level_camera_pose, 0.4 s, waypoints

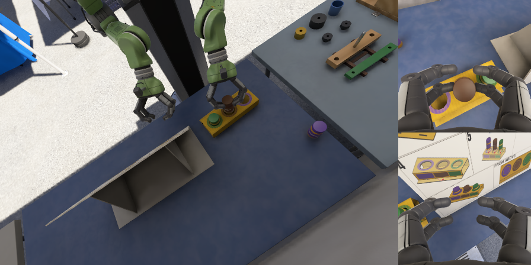R -275 536 283, 3 74 -67, -100 0 -5, 42, tips 18 -29 131, 18 29 130, -18 29 131, -18 -29 131. L -26 550 313, 11 75 -66, -99 0 -17, 24, tips 18 20 130, 18 -20 130, -18 -24 132, -18 24 132. Base. Camera 655, -22 90 37, 97 23 0
R431634321503574433400500495042t500500500i500500500m500500500r500500500 L493638328511575434401500483024t500500500i500500500m500500500r500500500 B500500500

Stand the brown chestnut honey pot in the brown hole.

Rt500499500 L493644328511575434401500483024t500499501m500518491r500482492
